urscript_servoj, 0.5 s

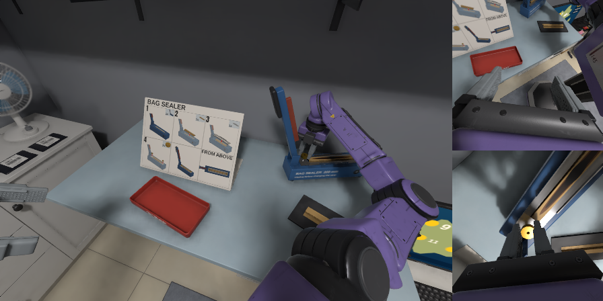R joints -50 66 -111 89 24 135 9, 290 -681 951, 0 0 -100, -99 -12 0, 24. L joints 116 48 82 98 129 83 -81, 449 47 1167, -22 -75 -62, -97 26 3, 94. Torso joints 723. Base. Camera 110 -60 1452, 54 -53 -65, -71 -71 0
servoj([-0.8762, 1.1539, -1.9297, 1.5592, 0.4164, 2.3475, 0.1545]) # right
rq_move(189) # right
servoj([2.0250, 0.8360, 1.4379, 1.7180, 2.2465, 1.4476, -1.4223]) # left
rq_move(0) # left
set_torso([0.723])
set_base([0.000, 0.000, 0.0000])

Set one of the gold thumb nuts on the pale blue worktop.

servoj([-0.9647, 1.1364, -1.7924, 1.5966, 0.3671, 2.4566, 0.0716]) # right
rq_move(211) # right
servoj([2.0256, 0.8380, 1.4382, 1.7203, 2.2465, 1.4474, -1.4218]) # left
set_base([0.000, 0.000, -0.0002])
